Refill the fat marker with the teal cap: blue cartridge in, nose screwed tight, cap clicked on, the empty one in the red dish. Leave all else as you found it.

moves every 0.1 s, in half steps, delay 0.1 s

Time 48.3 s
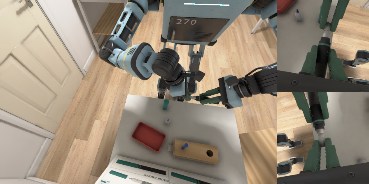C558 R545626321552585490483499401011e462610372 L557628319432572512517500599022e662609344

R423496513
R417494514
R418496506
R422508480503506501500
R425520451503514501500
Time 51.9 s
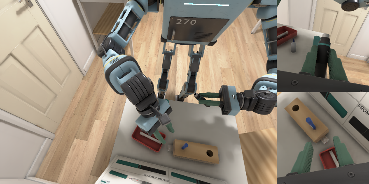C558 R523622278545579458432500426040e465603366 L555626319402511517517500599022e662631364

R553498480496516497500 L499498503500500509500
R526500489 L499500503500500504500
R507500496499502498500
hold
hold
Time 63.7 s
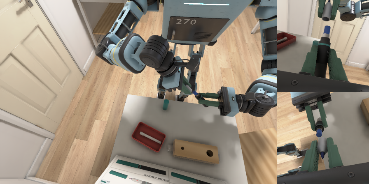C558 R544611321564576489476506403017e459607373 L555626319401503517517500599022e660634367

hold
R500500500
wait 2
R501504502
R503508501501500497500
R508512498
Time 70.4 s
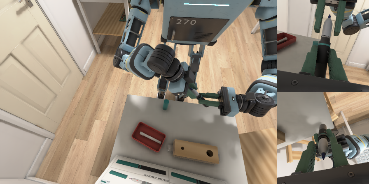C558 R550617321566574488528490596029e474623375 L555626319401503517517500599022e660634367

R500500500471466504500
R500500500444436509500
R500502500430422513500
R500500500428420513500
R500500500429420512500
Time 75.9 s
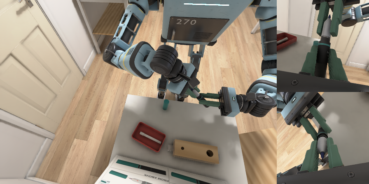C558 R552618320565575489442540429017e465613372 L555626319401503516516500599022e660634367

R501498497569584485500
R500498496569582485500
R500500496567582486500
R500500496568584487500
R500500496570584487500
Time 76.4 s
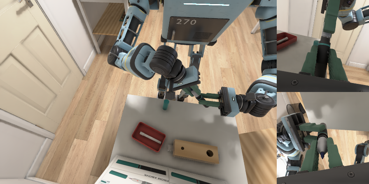C558 R552618321566574489429566523017e469618373 L555626319401503516516500599022e660634367

R500500496570584487500
R498500496568582487500
R498500496568582487500e522520504
R498502496571584488500
R499502498571584488500
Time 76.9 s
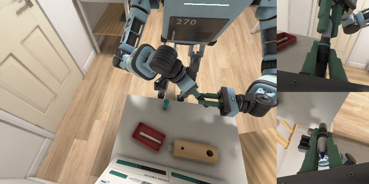C558 R552618320566574488485528595017e474622374 L555626319401503516516500599022e660634367

R499500498566576488500
R499502498541548492500
hold
hold
hold
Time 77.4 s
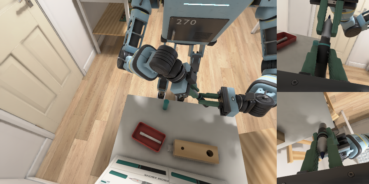C558 R552618320566574488529490595017e479625375 L555626319401503517517500599022e660634367

R499500498500500500512
hold
hold
hold
R501500502484482504500
R501500502455450510500
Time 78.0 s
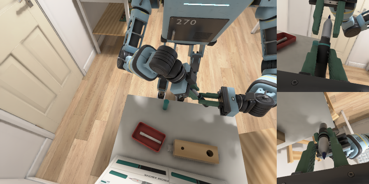C558 R552618320566574488529489595029e479625375 L555626319401503517517500599022e660634367

R500500500435428513500
R500500500430420513500
R500500500430418513500
R499500498429418512500
R500500500429418512500
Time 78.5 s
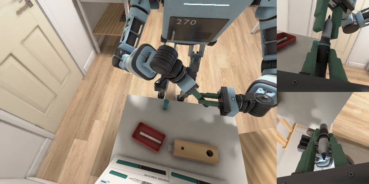C558 R552618320566574488467543584029e473621374 L555626319401503517517500599022e660634367

R498498501429420514500
R500498500429420514500
R500500500429420512500e491490500
R500500500429420512500
R500500500429418514500
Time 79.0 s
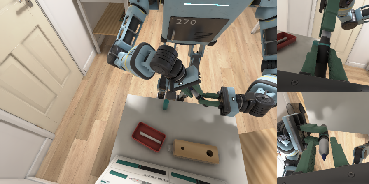C558 R552618320566574488425566499029e469617373 L555626319401503517517500599022e660634367

R500500500429418514500
R499500498430420513500
R498500501430420513500
R500500500429418512500
R500500500429418512500
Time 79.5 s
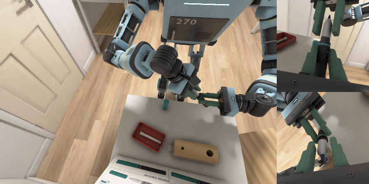C558 R552618320565575488455525414029e465613372 L555626319401503517517500599022e660634367

R500500500429420514500
R500500500429420514500
R500500500430420513500
R500498500430420513500
R500500500429418514500
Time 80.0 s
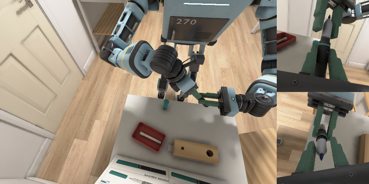C558 R552618320565575488529460413029e462610372 L555626319401503517517500599022e660634367

R500500500429418514500
R500500500430420513500
R500500500430420513500
R500500500430418513500
R500500500430418513500
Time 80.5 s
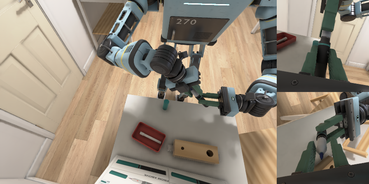C558 R552618320565575487575434495029e460607372 L555626319401503517517500599022e660634367

R500500500429420514500
R498500501445438511500
R500500500473470505500
R500500500494492501500
hold
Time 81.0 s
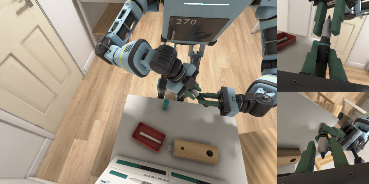C558 R552618320566574487561458567029e459605372 L555626319401503517517500599022e660634367

hold
R500500500500500500471
hold
hold
hold
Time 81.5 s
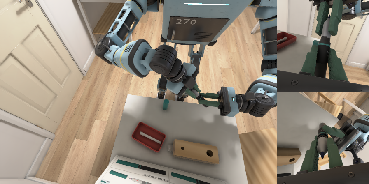C558 R552618320566574487560458568017e459605372 L555626319401503517517500599022e660634367

R500500500516518496500
R500500500545552490500
R500500500563574488500e509514500
R502500499570580487500
R502500499571580486500
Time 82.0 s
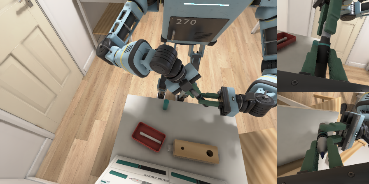C558 R552618320565575487575438521017e460607372 L555626319401503517517500599022e660634367

R500498500570580484500
R500500500570580484500
R503500501570582484500
R503498501569582485500
R502498499569580485500
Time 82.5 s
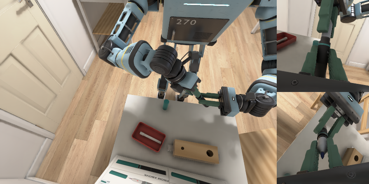C558 R552618320565575487545448427017e462609372 L555626319401503517517500599022e661634367

R502498499570580484500
R502498499570582484500
R504498498569582485500
R504498498569582485500
R504498498568582483500e514520506
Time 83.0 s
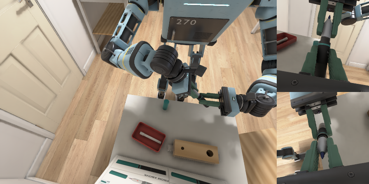C558 R552618320565575489472509404017e464612372 L555626319401503516516500599022e661634367

R501498497567582486500
R501498497567582486500
R501500497569584485500
R501500497569584485500
R500498496567582486500
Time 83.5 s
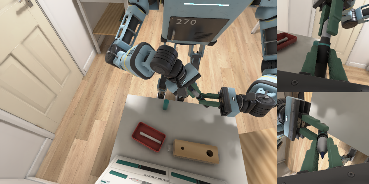C558 R552618321565575489425561473017e467616373 L555626319401503516516500599022e660634367

R500500496568582487500
R500500496570584487500e521520505
R500500496570584487500
R500500496568582487500
R498502496568582487500
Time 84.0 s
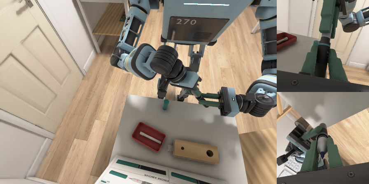C558 R552618320566574489450554568017e472620374 L555626319401503516516500599022e660634367

R498502496570582487500
R499502498570582487500
R499500498571582488500
R499502498554564490500
R499502498525530496500
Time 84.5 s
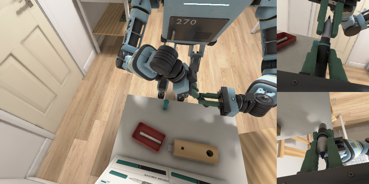C558 R552618320566574488522497598017e478624375 L555626319401503517517500599022e660634367

R499502498506508499500
hold
hold
R500500500498500501512
hold
hold
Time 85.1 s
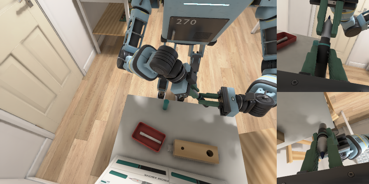C558 R552618320566574488529490595023e479625375 L555626319401503517517500599022e660634367

hold
R500500500486482503500
R500500500457450509500
R500500500437430512500e483490498
R500500500432424513500
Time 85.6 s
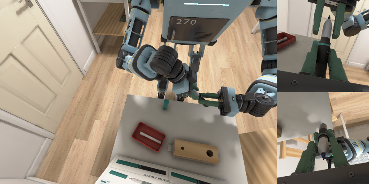C558 R552618320566574488512506599029e477624375 L555626319401503517517500599022e660634367

R500500500432422513500
R500500500430420513500
R499500498430420513500
R500500500432422513500
R498500501432422513500
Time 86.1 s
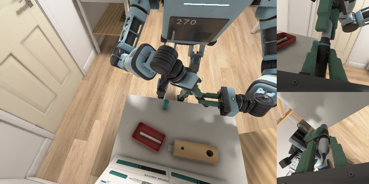C558 R552618320566574488444559558029e472620374 L555626319401503517517500599022e660634367

R500498500430422513500
R500500500430422513500
R500498500430422513500
R500500500432422513500
R500500500433422514500
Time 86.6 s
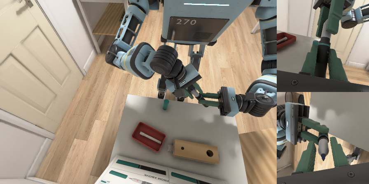C558 R552618320566574487427558464029e467616373 L555626319401503517517500599022e660634367

R500500500430422513500
R500500500430420513500
R498500501430420513500
R499498498432422513500
R500500500433422514500
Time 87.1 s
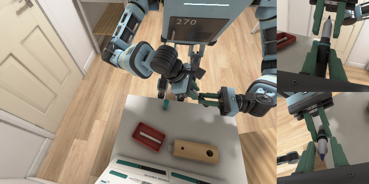C558 R552618320566574487477503403029e464612372 L555626319401503517517500599022e660634367

R500500500430422513500
R500500500430422513500
R500500500432422513500
R500500500432420513500
R500500500431420515500
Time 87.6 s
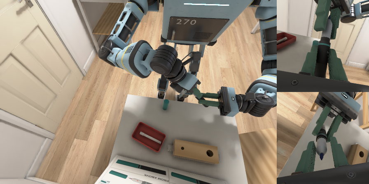C558 R552618320566574487548445431029e461609372 L555626319401503517517500599022e660634367

R500500500431422515500
R500500500432422513500
R500500500446440510500
R499500498473472505500
R500500500494492501500
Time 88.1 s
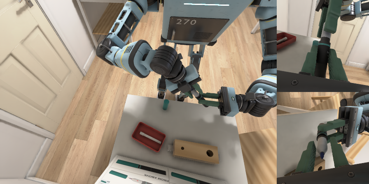C558 R552618320566574487575436516029e460607372 L555626319401503517517500599022e660634367

hold
hold
R498500501501500502500
R498500501502500504471
hold
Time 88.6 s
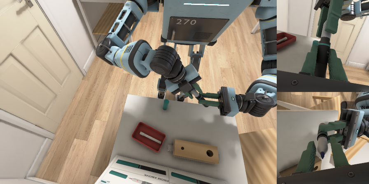C558 R552618320565575488575437520029e460606372 L555626319401503517517500599022e660634367

hold
hold
R500500500504504498500
R500500500527530495500
R500500500551558489500e508512503
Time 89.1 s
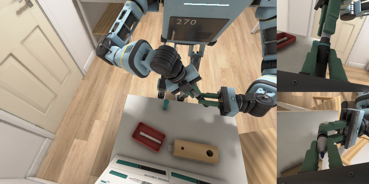C558 R552618320565575488576436514017e460606371 L555626319401503517517500599022e660634367

R500500500560570489500
R500500500562572488500
R500500500563572488500
R500500500563572488500
R502498499561572487500
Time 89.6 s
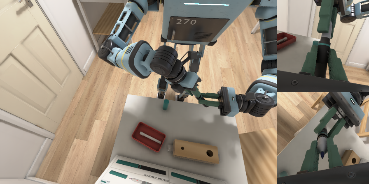C558 R552619320565575489551446433017e462609372 L555626319401503517517500599022e660634367

R502498499561572487500
R502498499562572488500
R502498499562574488500
R502498499561574487500
R499500498562576486500
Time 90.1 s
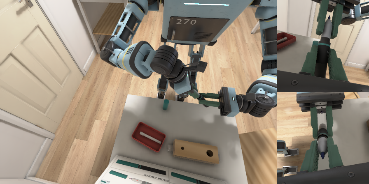C558 R552619320565575489488496401018e463611372 L555626319402502517517499598022e660634367

R498500496563576488500
R499500498560568489500e513516503
R499500498537544494500
hold
R499500498502504499500
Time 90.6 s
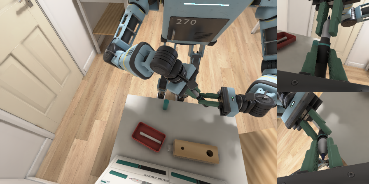C558 R552618320565575488442540429017e466614373 L555626319402503517517499599022e660634367

hold
R499500498500502500515
hold
hold
hold
R498498501500500500518
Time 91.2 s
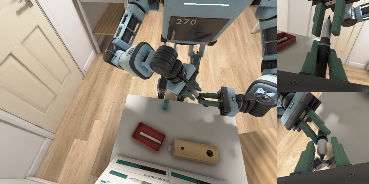C558 R552618320565575488441540430032e466614373 L555626319401503517517500599022e660634367

R487484505
R471468506
R452454507498500501500
R439454509495502503500
R442492505487504509500
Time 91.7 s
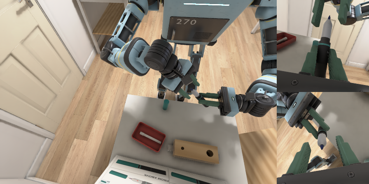C558 R546612321565575487441539429050e461611373 L555626319401503517517500599022e660634367

R450540499479506515500
R457564495472506516500
R459566494472508516500
R461566495474508516500
R466562495476506515500
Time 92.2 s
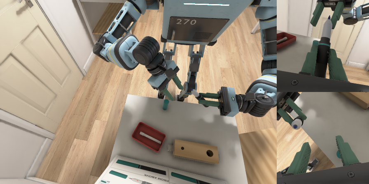C558 R532621321554578468433517427050e451613385 L555626319401503517517500599022e660634367

R474546498481504512500
R484528499488504508500
R493514499
hold
hold
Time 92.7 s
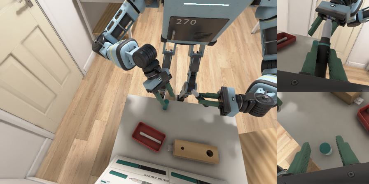C558 R526632320546577455430500429050e447617393 L555626319401503517517500599022e660634367

hold
R500524500
R499548498
R499556498
R500550500
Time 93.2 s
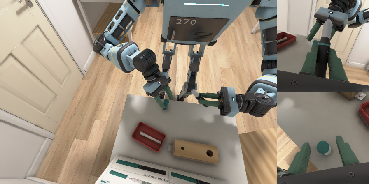C558 R526638320546577455430501429050e447619395 L555626319401503517517500599022e660634367

R500530500
hold
hold
R500500500500500500460
R500500500500500500460
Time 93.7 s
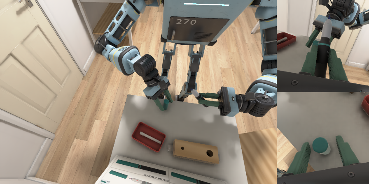C558 R526644320546577455430501429049e448621398 L555626319401503517517500599022e660634367

R500500500500500500460
R500500500500500500473
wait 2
R500496500
R500476500
R500450500499500498500
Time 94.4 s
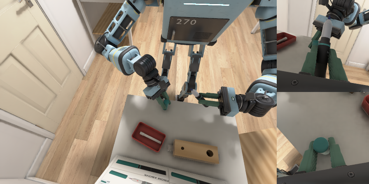C558 R526643320546577455430501429023e448621398 L555626319401503517517500599022e660634367

R505426502497500490500
R511414503496500479500
R514418502495500469500
R516432501493500465500
R517442502493500465500
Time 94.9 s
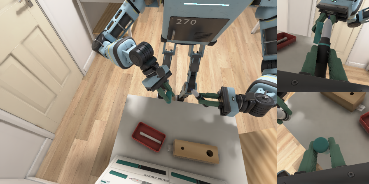C558 R528624320556568453430509429023e446617396 L555626319401503517517500599022e660634367

R515442503493500465500
R513444504493500465500
R513442504493500465500
R513442504493500465500
R515446503493498465500
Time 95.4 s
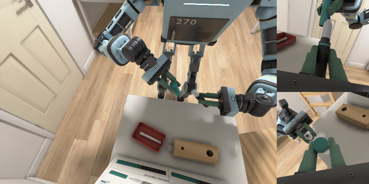C558 R532608321574543449436526428023e446620401 L555626319401503517517500599022e660634367

R525466501495500469500
R535490498496500475500
R538516496
R533530494498500496500
R521522496
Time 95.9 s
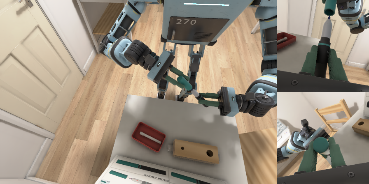C558 R539602321583522448444538427023e451627402 L555626319401503517517500599022e660634367

hold
hold
hold
R512514501501500502500
R525530501
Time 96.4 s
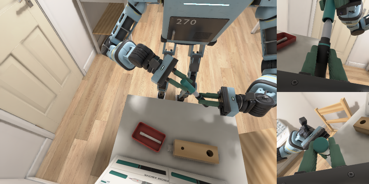C558 R542605320583522448444538426023e453629402 L555626319401503517517500599022e660634367

R530536498
R529536496
R525528496
R519522497
R516520496
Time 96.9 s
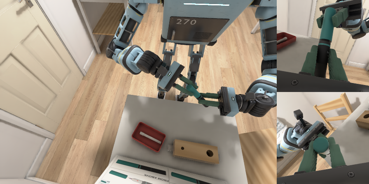C558 R550613320582522448444538427023e459634403 L555626319401503517517500599022e660634367

R517522498
R515518499503498501500
R510512502
R504504503
R497498504
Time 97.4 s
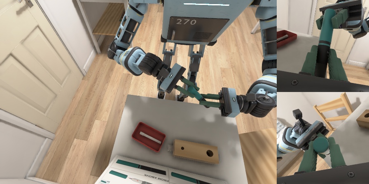C558 R551615319583521448444538427023e461635403 L556628319401504517517500599022e661634367

R493492504
R490490503
R492492502
hold
hold
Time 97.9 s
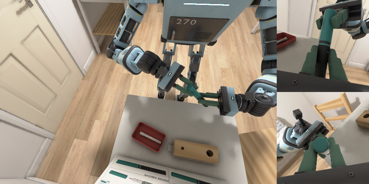C558 R549613320582523448444538427023e459634402 L554626319401503517517499599022e660634367

R500500500502500499527
hold
R486486503
R467466506
R442454510500498504500
R422456511500498509500 L498500501499500498500
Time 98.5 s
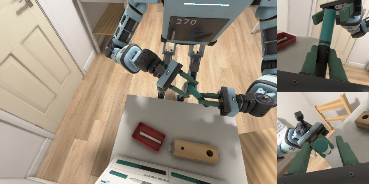C558 R546610320582523448443538427050e457632403 L555626319401503517517500599022e660634367

R408474509504500516500 L489502501499500494500
R401492508504500521500 L479508502499500489500
R396500509503500523500 L459514503497500481500
R395504509504500525500 L444520504495500473500
R396504509504500525500 L435524504494500467500
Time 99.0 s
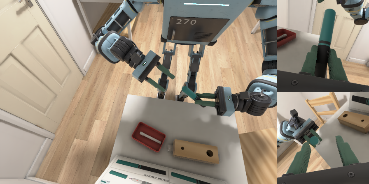C558 R521604323578537449438531428050e440617409 L550628320402511517517500599022e659632363

R396504509506500524500 L430526505494498463500
R396502509506500524500 L429526505494498463500
R396502509503500523500 L430524505492498463500
R405504508502500521500 L432524504492498463500
R418504506504500521500 L433524505494500463500
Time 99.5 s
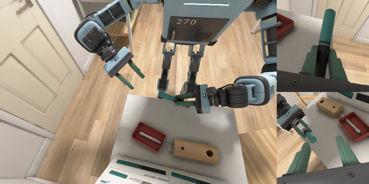C558 R492605325567555451433519429050e429603420 L531635321411544515517500599022e647623349

R442502505503500514500 L433524505494500463500
R468500503502500508500 L433524505493498465500
R488500502 L439536504494498467500
R497500499 L448546504496500471500
L470546502498500483500
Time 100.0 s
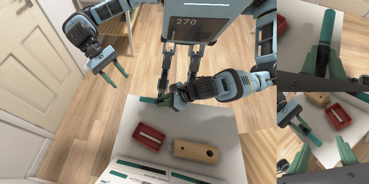C558 R479606327561564452431512429050e426597423 L512643323431572512517500599022e624613339

L489540501498500496528
L502524499
hold
hold
hold
